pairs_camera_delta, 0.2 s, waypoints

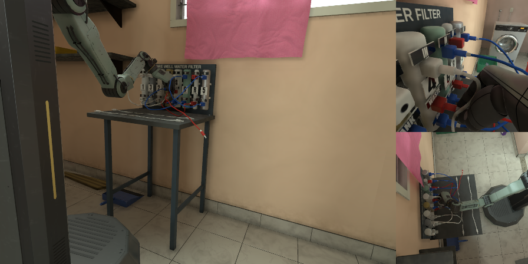R -178 -274 1402, 18 73 65, 91 13 -39, 0, tips 18 47 148, 22 67 152, 8 54 76, -14 51 68. Base. Camera 887, 5 -98 -20

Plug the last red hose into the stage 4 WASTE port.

position x=-1 y=+0 z=-3 rotation rx=+0.0 ry=-0.1 rz=+0.0 thumb thumb_x=+2 thumb_y=+3 thumb_z=-2 index index_x=+2 index_y=-7 index_z=-5 middle middle_x=+0 middle_y=-1 middle_z=+9 ring ring_x=+0 ring_y=+0 ring_z=+7 | base forward=+0 left=+0 turn_left=+0.0
